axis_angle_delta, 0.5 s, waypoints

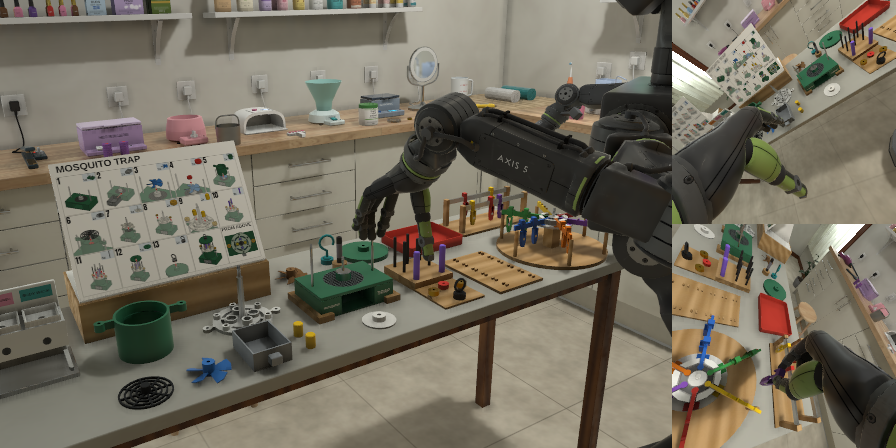R 413 -499 200, 0 -1 -100, 80 59 -1, 2, tips 15 35 124, 16 58 125, 7 45 62, -10 42 56, -22 42 51. L 288 451 312, 0 0 -100, -94 35 0, 96, tips 15 12 123, 21 -106 124, 4 -106 125, -13 -107 122, -28 -104 102. Base. Camera -143 1212 646, 55 -76 -33, -81 -58 -2

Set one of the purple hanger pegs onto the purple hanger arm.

right position: -13.9 3.6 -0.6; rotation: 0.02 0.01 1.00 46.5; gripper: 0.0; thumb: 0.1 1.0 -0.3; index: 0.2 -1.1 -0.4; middle: 0.0 0.0 0.0; ring: 0.0 0.0 0.0; little: 0.0 0.0 0.0
left position: 0.0 0.0 0.0
